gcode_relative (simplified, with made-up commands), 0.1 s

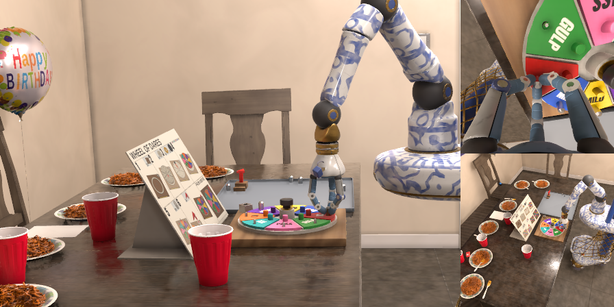R 358 266 821, 1 1 -100, 71 -70 0, 8, tips 0 -11 145, 10 6 145, -11 6 145. Base. Camera 304 2194 1292, 16 -97 -16, -99 -15 -5

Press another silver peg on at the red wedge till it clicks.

G91 G1 X-0.2 Y0.4 Z3.7 A0.0 B0.0 C0.0 S14.8
M100 (thumb) 0.0 1.2 -1.2
M100 (index) -1.0 0.0 -1.0
